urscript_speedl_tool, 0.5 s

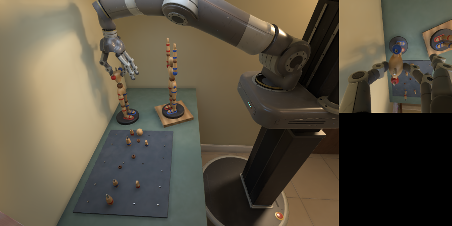R -286 384 818, -7 100 1, 99 7 -15, 33, tips 0 -29 175, 30 97 176, 0 27 178, -30 95 176. Base. Camera 692, -2 63 78, 100 4 0

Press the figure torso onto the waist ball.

speedl(in_tool([-0.002, 0.000, 0.027, -0.02, 0.00, 0.01]), a=5)
rq_move(224)
set_thumb([0.000, 0.000, 0.000])
set_index([0.000, 0.000, 0.000])
set_middle([0.000, 0.000, 0.000])
set_ring([0.000, 0.000, 0.000])
set_base([0.000, 0.000, 0.000])
